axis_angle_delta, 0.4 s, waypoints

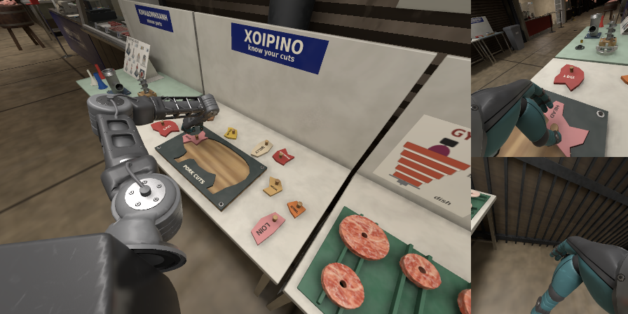R 360 -388 247, 15 13 -98, 21 -97 -9, 96, tips 15 -12 123, 21 106 124, 4 106 125, -13 107 122. L 49 842 91, 7 37 -93, 100 -5 6, 47, tips 15 -15 124, 23 -77 125, 7 -77 125, -10 -40 63. Base. Head 83 46. Camera 170 80 656, 8 69 -72, 99 -12 0

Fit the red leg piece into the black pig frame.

right position: 0.0 0.0 0.0
left position: 0.0 0.0 4.7; rotation: 0.86 0.43 0.27 0.1; gripper: 4.6; thumb: 0.0 -0.1 0.0; index: 0.0 0.0 0.0; middle: 0.0 -0.1 0.0; ring: 0.0 0.0 0.3
base: 0.0 0.0 0.0
head: -0.1 0.0
